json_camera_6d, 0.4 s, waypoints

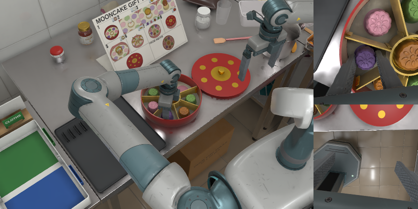R 365 -126 1233, 0 60 80, 87 -39 29, 128. L 42 43 1387, 1 60 80, 22 -78 59, 41. Camera 1159, 0 -60 -80
{"right": {"position": [0.365, -0.126, 1.233], "rotation": [-0.489, -0.694, 0.528, 0.872, -0.393, 0.292], "gripper": 0.128}, "left": {"position": [0.042, 0.043, 1.387], "rotation": [-0.976, -0.169, 0.135, 0.216, -0.779, 0.588], "gripper": 0.041}}

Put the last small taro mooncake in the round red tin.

{"right": {"position": [0.365, -0.126, 1.233], "rotation": [-0.489, -0.694, 0.528, 0.872, -0.392, 0.292], "gripper": 0.128}, "left": {"position": [0.043, 0.043, 1.388], "rotation": [-0.976, -0.169, 0.136, 0.216, -0.779, 0.588], "gripper": 0.056}}
